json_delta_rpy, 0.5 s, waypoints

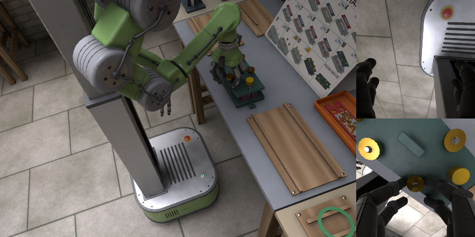R 302 -108 880, 0 -1 -100, 66 -76 0, 28, tips 18 -22 147, 18 22 146, -18 22 147, -18 -22 146. L 66 215 526, -24 12 -96, -2 -99 -12, 126, tips 18 74 147, 18 -74 147, -18 -74 147, -18 74 147. Base. Camera 21 -769 1601, 7 62 -78, 94 -30 -15

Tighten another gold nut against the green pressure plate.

{"right": {"position": {"x": -0.5, "y": 0.1, "z": -0.2}, "rotation": {"roll": 0.0, "pitch": 0.0, "yaw": -0.1}, "grip": 0.06, "thumb": {"thumb_x": 0.0, "thumb_y": 17.3, "thumb_z": -6.4}, "index": {"index_x": 0.0, "index_y": -23.1, "index_z": -9.0}, "middle": {"middle_x": 0.0, "middle_y": -24.4, "middle_z": -9.5}, "ring": {"ring_x": 0.0, "ring_y": 24.0, "ring_z": -9.0}}, "left": {"position": {"x": 0.1, "y": 0.1, "z": -0.1}, "rotation": {"roll": 0.1, "pitch": 0.1, "yaw": 0.0}}, "base": {"forward": -0.1, "left": 0.1, "turn_left": 0.0}}
